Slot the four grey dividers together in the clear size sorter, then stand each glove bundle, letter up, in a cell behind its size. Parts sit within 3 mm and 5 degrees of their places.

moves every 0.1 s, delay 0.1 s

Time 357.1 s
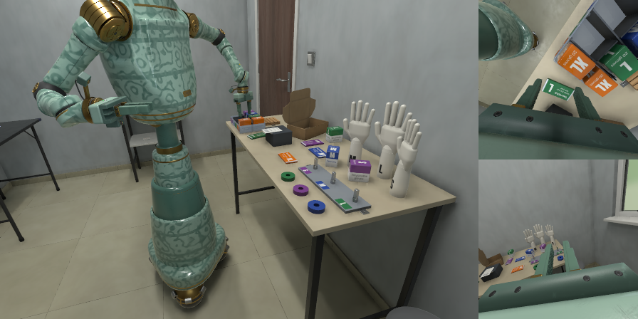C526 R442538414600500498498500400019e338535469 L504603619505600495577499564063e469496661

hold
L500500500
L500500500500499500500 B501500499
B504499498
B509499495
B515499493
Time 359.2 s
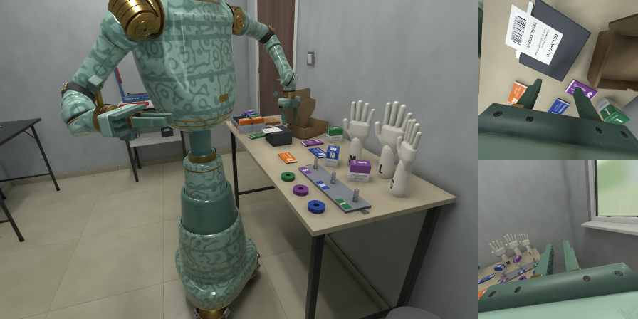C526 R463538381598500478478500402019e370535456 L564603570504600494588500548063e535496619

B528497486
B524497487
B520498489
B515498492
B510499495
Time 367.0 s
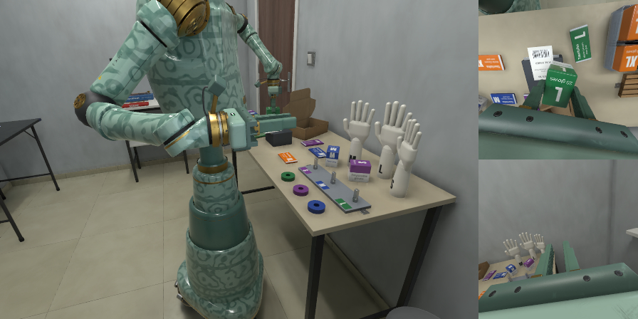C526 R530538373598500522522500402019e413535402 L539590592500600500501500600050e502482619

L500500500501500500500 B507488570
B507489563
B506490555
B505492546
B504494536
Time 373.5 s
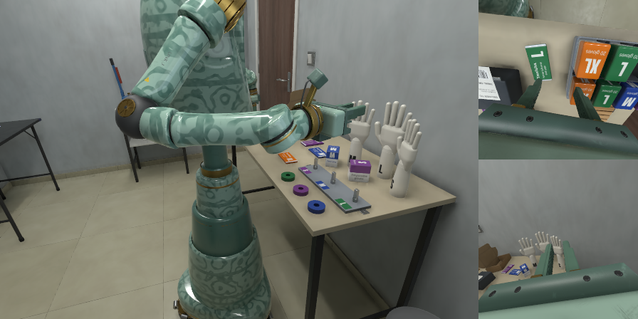C526 R564538388587500550550500413019e447535380 L520606617511599502488499599062e461501612

L539499445500508494500
L539499446500508493505
L539500446500507493500
L539500445500507494503
L539499445499508494500
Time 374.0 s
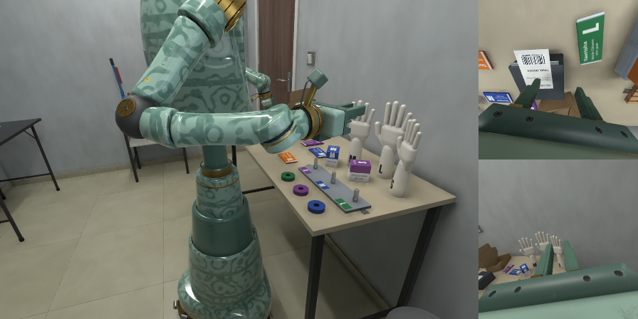C526 R564538388587500550550500413019e447535380 L541606588523597500502499600070e467516606

L539499445499508494503
L538499445499508494500
L538499445499508494500
L538499445499508494500
L539499445499507494505
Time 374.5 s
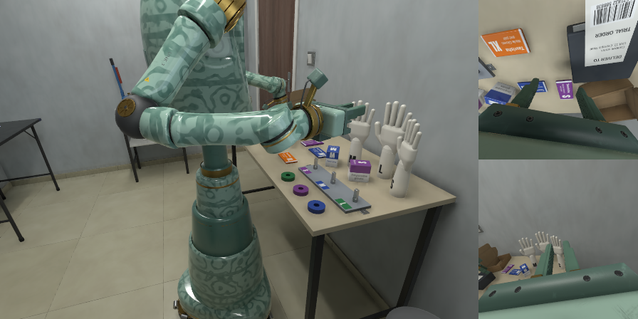C526 R564538388587500550550500413019e447535380 L562606558532594495517500599073e480534594

L539499444499507494500
L538499444498508494503
L538499444498508494500
L538499445498508494500
L536499447498507494500
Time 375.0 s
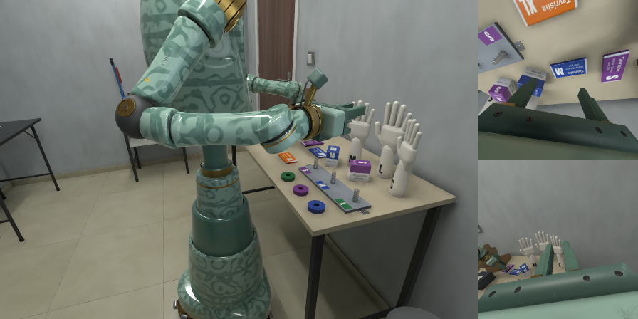C526 R564538388587500550550500413019e447535380 L583606528541590487531500595081e498544574

L534500451498507494504
L526503461498505496500
L518505474499504497500
L508505488499502498500
L502503497
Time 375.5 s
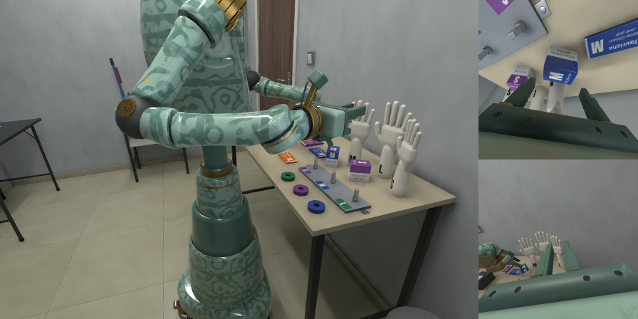C526 R564538388587500550550500413019e447535380 L597607507546587481541499591085e512544556

hold
hold
hold
L502508501
L504516501
L503519501500499500500
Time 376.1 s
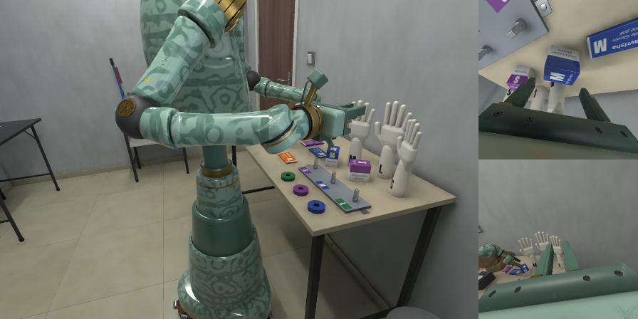C526 R564538388587500550550500413019e447535380 L598609507546587480541499591085e512544554

L501519500
L500515500
L499509500
L499504500
hold
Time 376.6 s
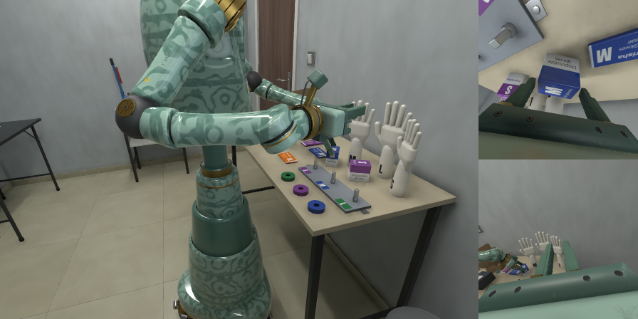C526 R564538388587500550550500413019e447535380 L599617507546587481540499592085e513545550

hold
hold
L500499500500500500485
hold
hold
hold
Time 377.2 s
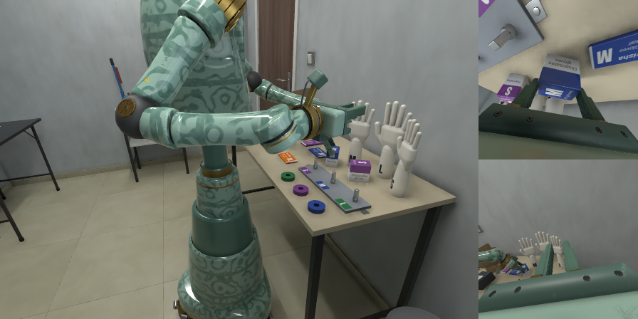C526 R564538388587500550550500413019e447535380 L598618507546587481540499592072e513545550

L500497500
L500491500
L496483506500497500500
L489476516500490500500e486504522
L479474530500481500500
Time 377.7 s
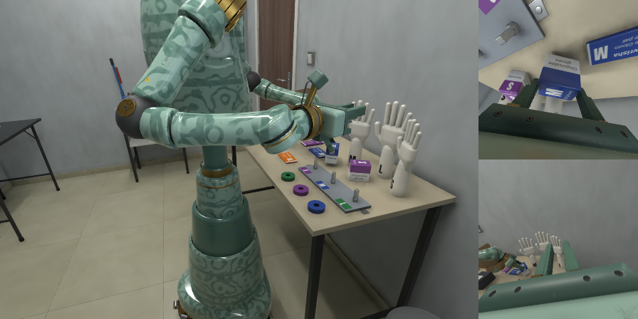C526 R564538388587500550550500413019e447535380 L598614508546587481538499592072e512545552

L469476544500473500500
L463478552500467499500
L461480555500465499500
L461482556500465500500
L461482556500465500500
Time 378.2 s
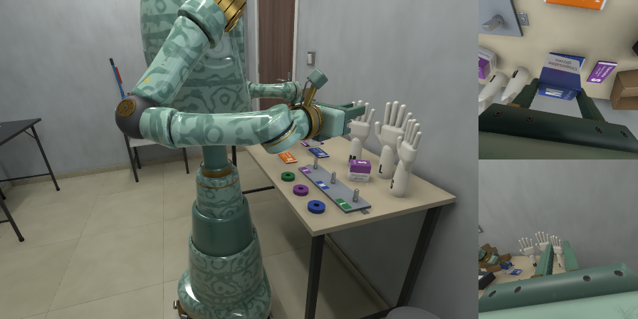C526 R564538388587500550550500413019e447535380 L582601530550586505490500600072e493551565

L459482555500464500500e463506502
L458482555500464500500
L459483554500465500500
L459484552501466500500
L464489544501471500500e478505489
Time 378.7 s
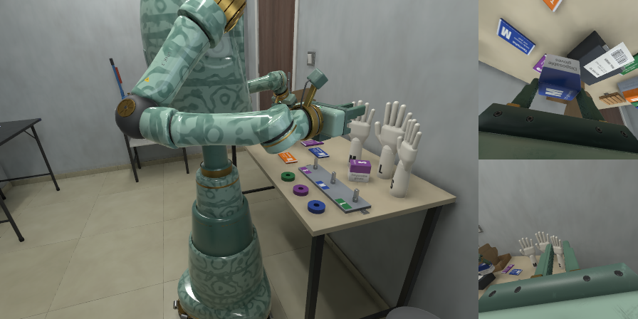C526 R564538388587500550550500413019e447535380 L558591561536586535429501570072e473554565

L473496533501478500500e486502493
L484501520500486501500
L493502508
hold
L500500500501500500500
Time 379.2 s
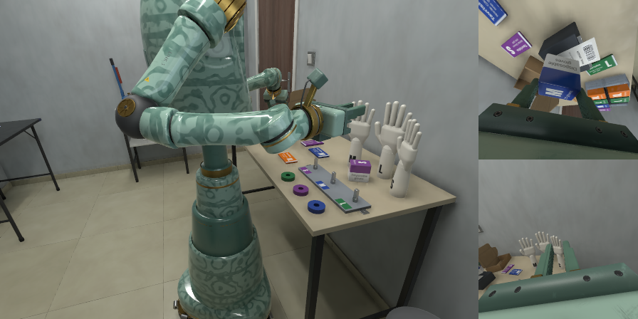C526 R564538388587500550550500413019e447535380 L549589573524587544412500547072e466556562

hold
hold
B500502502
B499508506
B497516512
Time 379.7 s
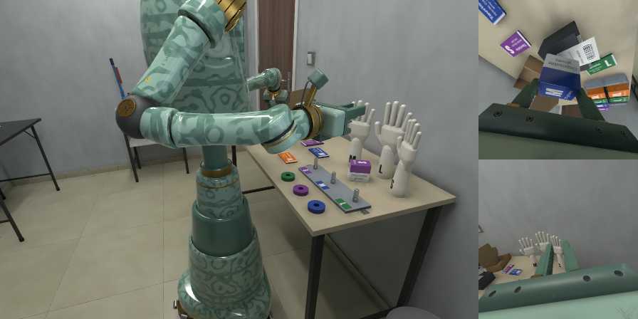C526 R564538388586500550550500414019e447535381 L548589574524586545412500547072e466556562

L499500502 B495524519
B493531525
B491537529
B490541533
B490543535
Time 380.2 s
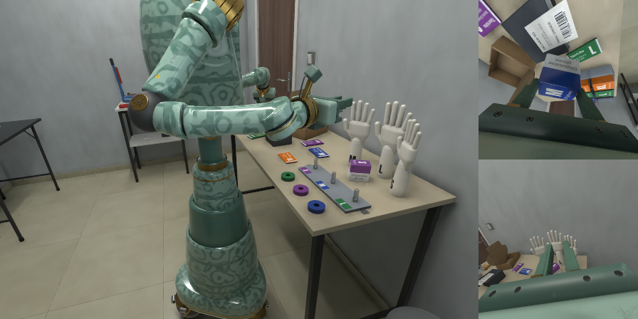C526 R565538411582500558558500418019e449535392 L533589595520586547408500539072e454556574

B490544536
B490544535
B491542533
B492537530
B493532526
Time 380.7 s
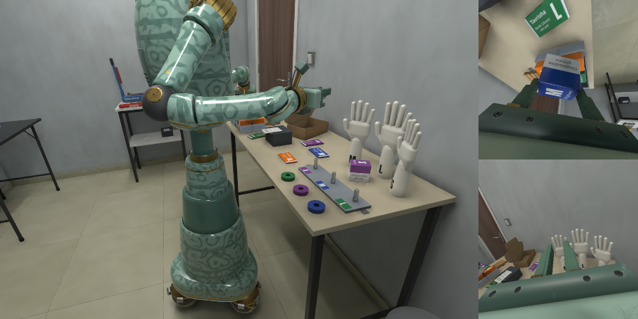C526 R562538446574500568568500426019e450535411 L507590623514586549404500527072e431556592

B495525520
B496517514
B498509507
hold
hold
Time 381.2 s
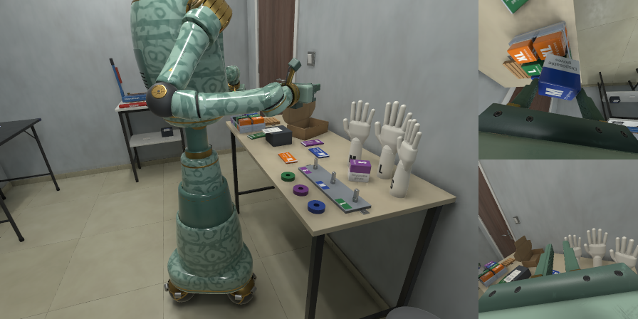C526 R560538460570500572572500430019e449535420 L495590634511586549402500522072e418556600

hold
hold
hold
hold
hold
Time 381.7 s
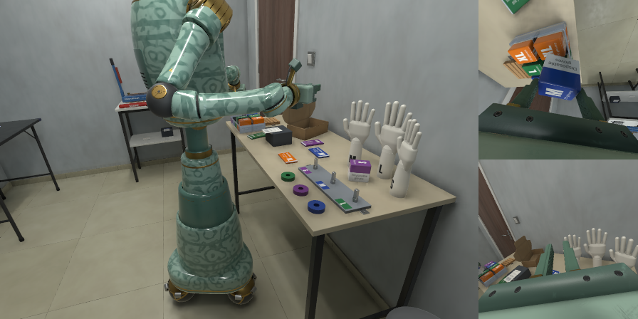C526 R560538459570500572572500430019e449535420 L495589634511586549402500522072e419556600

L499500505500491500500
L497500513500482500500
L496499523500474500500
L496499532500470499500e535503491
L497500543500475499500e531497509
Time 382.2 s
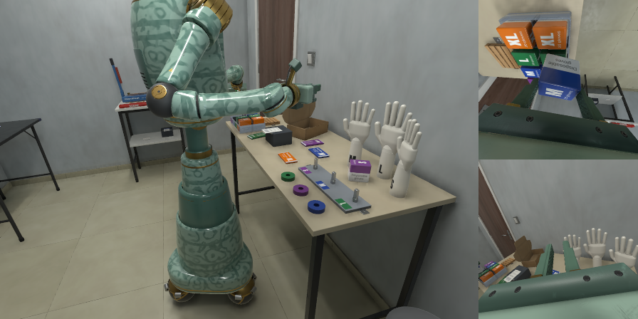C526 R560538459570500572572500430019e449535420 L494590641497586550400500493072e426558595

L497502550500484500500e521492524
L498508542500492500500
L499513527
L500509512
L500503503
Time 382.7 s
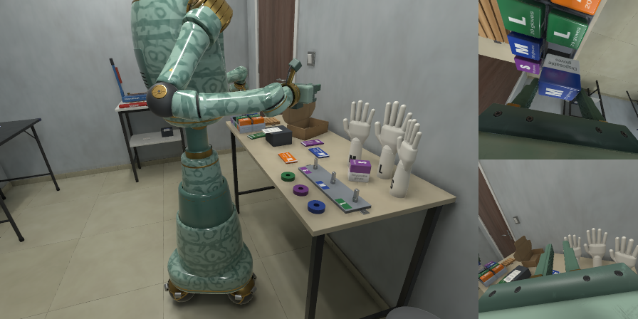C526 R560538460570500572572500430019e449535420 L493594661486586548404500472072e436555604

hold
hold
hold
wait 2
L503504498500501500500
L506510497500502500500
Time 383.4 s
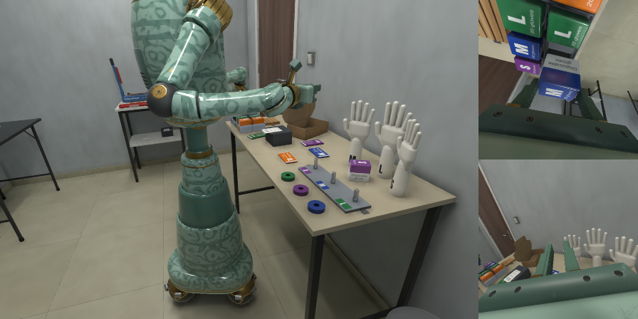C526 R560538459570500572572500430019e449535420 L493594661486586548404500472072e435554605

L505522498
L502533500
L500534500
L500529500e499498506
L500524500e501498506
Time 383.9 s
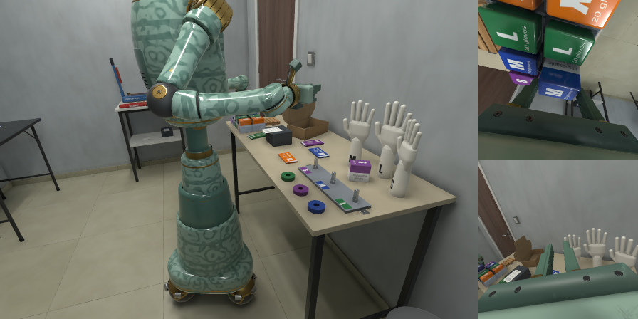C526 R560538459570500572572500430019e449535420 L495605660487586549403500474072e435554606

L500520500e502498504
L501514500
L501509500
hold
hold
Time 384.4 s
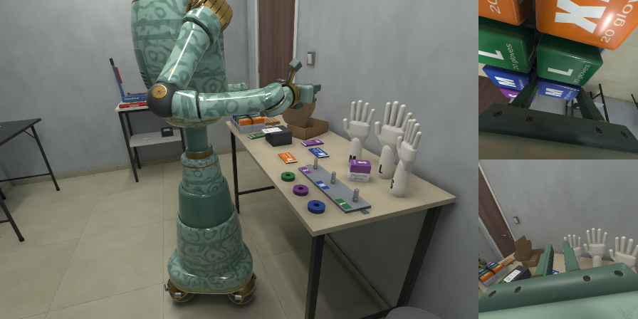C526 R560538459570500572572500430019e449535420 L495616660487586549403500474072e437553608

hold
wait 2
L500501500500500500503
hold
L500493500
L500480500
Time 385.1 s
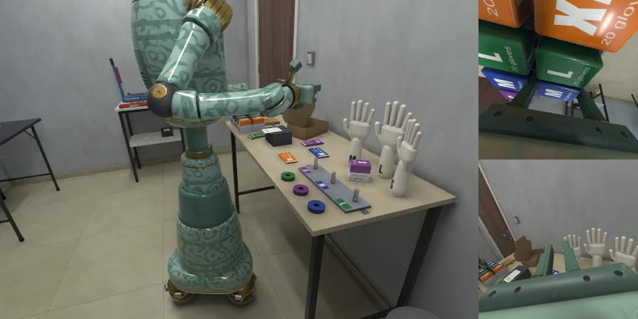C526 R560538459570500572572500430019e449535420 L495617660487586549403500474075e437553608

L500472495500504500497
L500473486499511500500
L501478476497519500496
L501484467496525500500e470500501
L502489462496529501497e468497505
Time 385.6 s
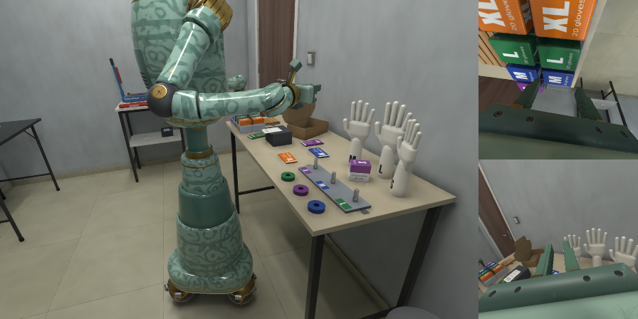C526 R560538459570500572572500430019e449535420 L496604653497588548400500494068e430554605

L502493461496530502500e471495507
L502498466496526502500
L501503474496519501500
L500504484497512501500
L500502493
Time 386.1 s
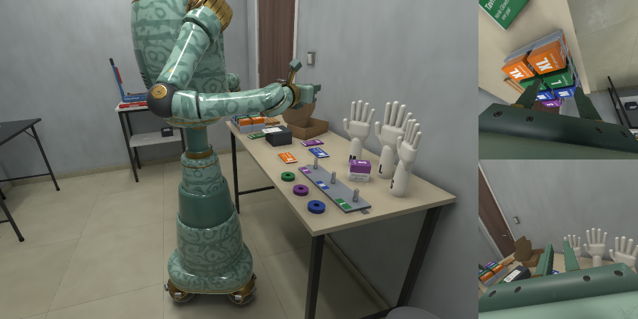C526 R560538459570500572572500430019e449535420 L496603636515591539407499537065e417552608

hold
hold
L500500500
B500498497
B502493490
B503485478
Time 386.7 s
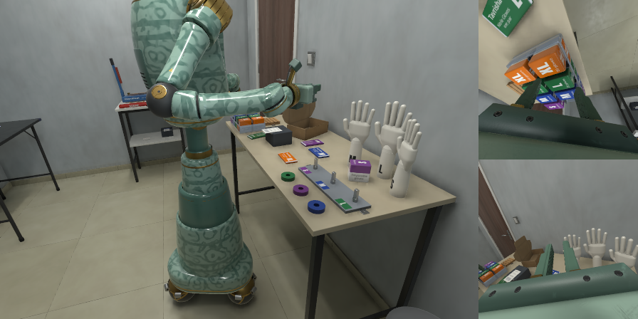C526 R560538459570500571571500430019e449535420 L497603635516591538408499539065e416552608

B505477466
B506469455
B507463446
B507457438
B508453431
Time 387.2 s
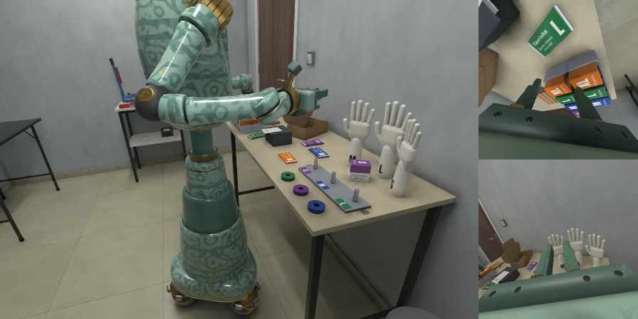C526 R559538434579500561561500421019e443535410 L520603616521591535414500552065e437552601

B508449426
B508447422
B508446421
B509446421
B509447424
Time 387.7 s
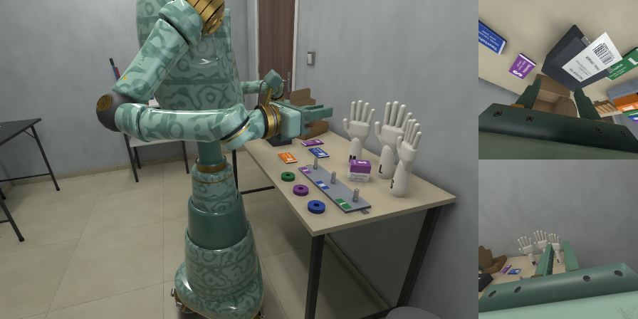C526 R545538383593500537537500407019e428535392 L558603569529591529432499573065e474552578

B508450428
B507455434
B507460441
B506466450
B505473460
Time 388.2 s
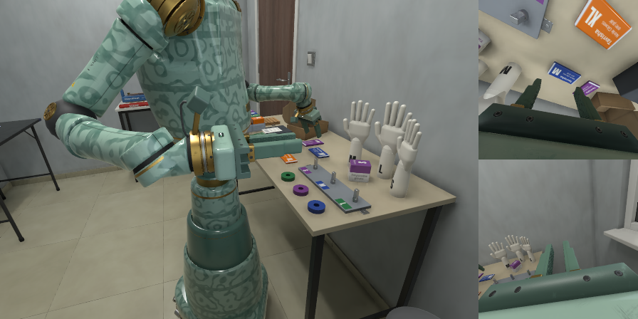C526 R520538340599500512512500401019e409535379 L580603517536591520453499588065e501552547

B504480471
B503488483
hold
hold
hold
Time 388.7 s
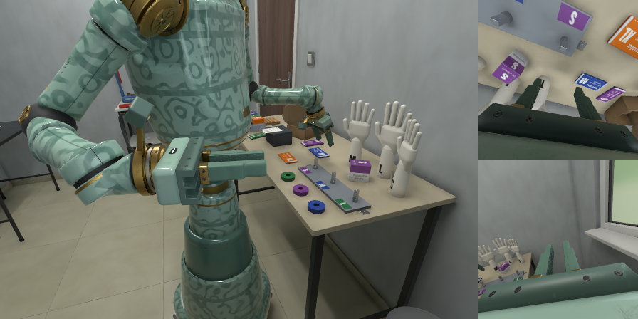C526 R509538326600500503503500400019e402535376 L585603497538591517461499592065e509552534

hold
hold
hold
hold
L510501491500507501500
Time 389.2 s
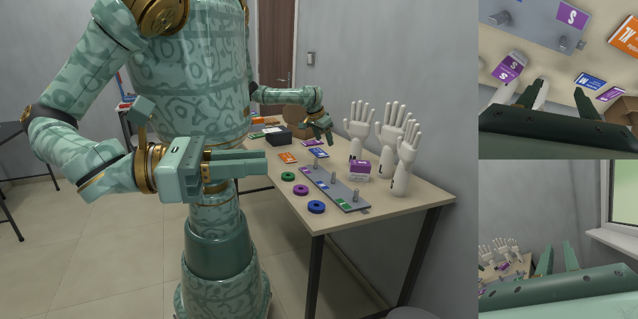C526 R509538327600500503503500400019e402535376 L585603497538591517461499592065e509552535

L521502479499515502500
L532503468499523504500
L539504460500528505500
L542504457500531505500
L541505458500530504500
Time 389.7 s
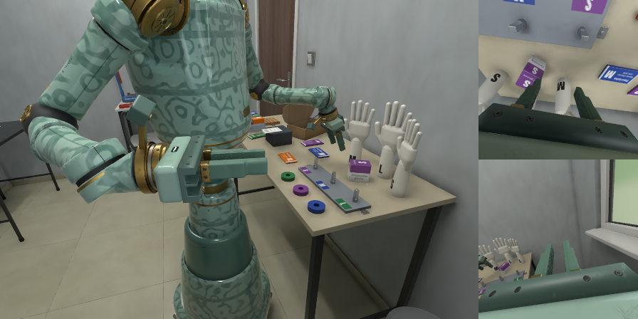C526 R509538327600500503503500400019e402535376 L598604485536593505491499600065e523550529

L533507467499524503500
L522508477499517503500
L511506488500510502500
hold
L499500499
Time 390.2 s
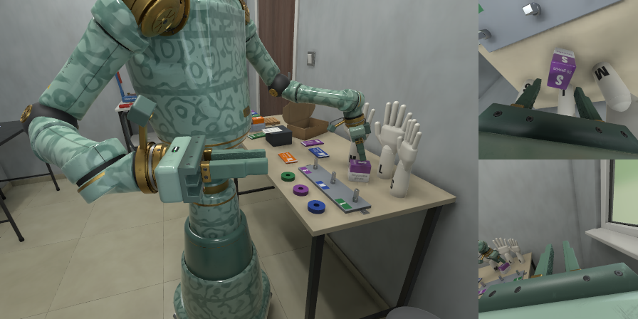C526 R509538327600500503503500400019e402535376 L613608470529595492529499596065e540545518

hold
hold
L500500500
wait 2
L500507502
L500515504500499500500
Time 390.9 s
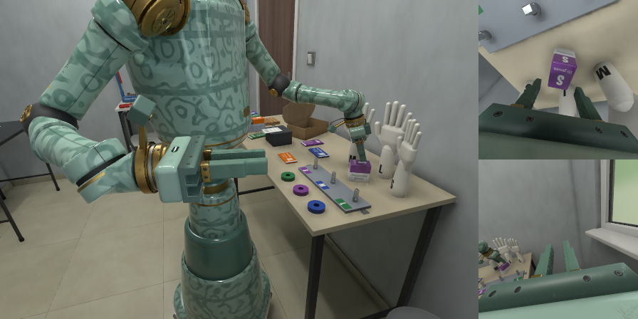C526 R509538327600500503503500400019e402535376 L613608470529595492529499596065e539545518

L499519503
L499518501
L500514500
L501509500
L500504500
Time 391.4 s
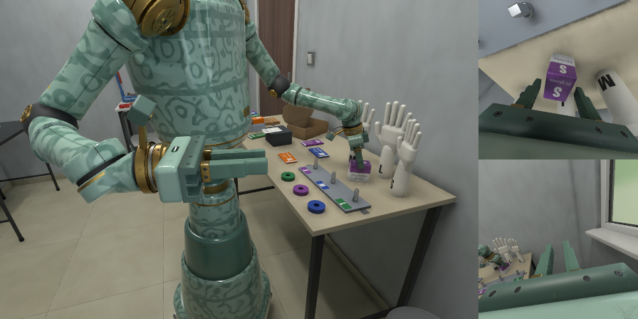C526 R509538327600500503503500400019e402535376 L613617471529595492528499596065e539546515

hold
hold
hold
L500500500500500500484
hold
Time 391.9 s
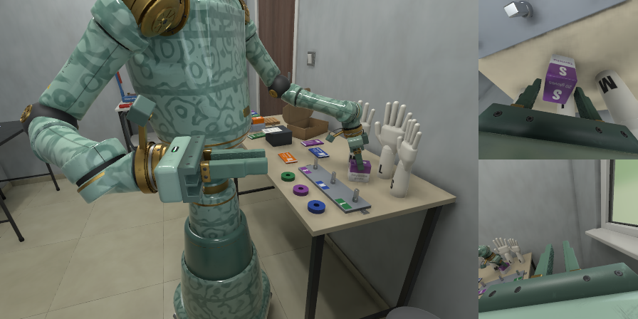C526 R509538327600500503503500400019e402535376 L613618471529595492528499596061e539546515

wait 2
L500499500
L500494500
L499486501
L493477504500501500500
L487469507500502499500
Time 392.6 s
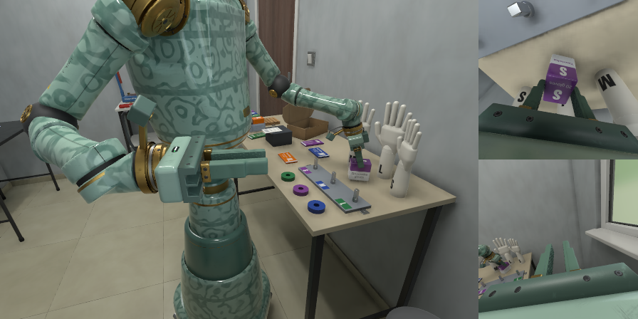C526 R509538327600500503503500400019e402535376 L613616471529595492528499596050e539546516

L478464511500503500500
L471463516500504500500e486496537
L468464518500505500500
L468468517500505500500
L473478514500504501500
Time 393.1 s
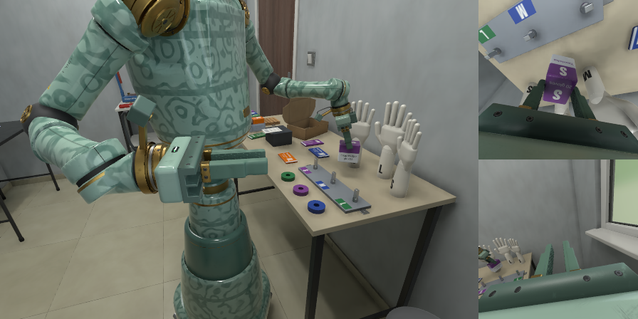C526 R509538327600500503503500400019e402535376 L601597477530595490534499594050e532545533

L480488510500503501500
L489495505
L496498502
hold
hold
